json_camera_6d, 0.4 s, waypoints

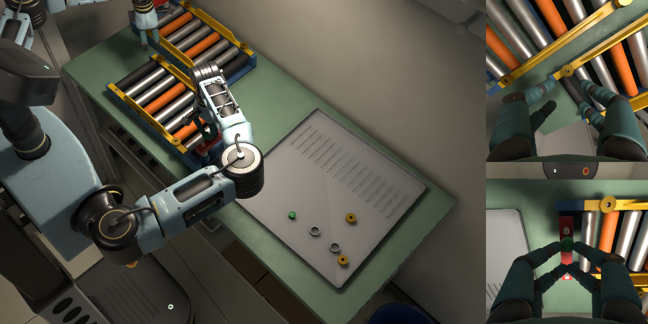R -92 -93 1386, 0 53 85, -71 -60 37, 14, tips 19 -14 131, 19 16 131, -19 6 128, -19 -6 128. L -291 -383 1542, -1 52 85, 21 83 -51, 34, tips 19 25 131, 19 -25 131, -19 -24 131, -19 24 131. Base. Camera 1264, 0 -53 -85
{"right": {"position": [-0.092, -0.093, 1.386], "rotation": [-0.708, 0.601, -0.372, -0.707, -0.601, 0.373], "gripper": 0.014, "thumb": [0.019, -0.014, 0.131], "index": [0.019, 0.016, 0.131], "middle": [-0.019, 0.006, 0.128], "ring": [-0.019, -0.006, 0.128]}, "left": {"position": [-0.291, -0.383, 1.542], "rotation": [0.979, -0.172, 0.113, 0.206, 0.834, -0.512], "gripper": 0.034, "thumb": [0.019, 0.025, 0.131], "index": [0.019, -0.025, 0.131], "middle": [-0.019, -0.024, 0.131], "ring": [-0.019, 0.024, 0.131]}, "base": [0.000, 0.000, 0.000]}

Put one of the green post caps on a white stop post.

{"right": {"position": [-0.100, -0.085, 1.385], "rotation": [-0.701, 0.609, -0.371, -0.713, -0.592, 0.375], "gripper": 0.000, "thumb": [0.019, -0.005, 0.127], "index": [0.019, 0.000, 0.125], "middle": [-0.019, 0.000, 0.124], "ring": [-0.019, -0.001, 0.125]}, "left": {"position": [-0.291, -0.383, 1.542], "rotation": [0.979, -0.171, 0.114, 0.206, 0.834, -0.512], "gripper": 0.034, "thumb": [0.019, 0.025, 0.131], "index": [0.019, -0.025, 0.131], "middle": [-0.019, -0.025, 0.131], "ring": [-0.019, 0.025, 0.131]}, "base": [0.000, 0.000, 0.000]}
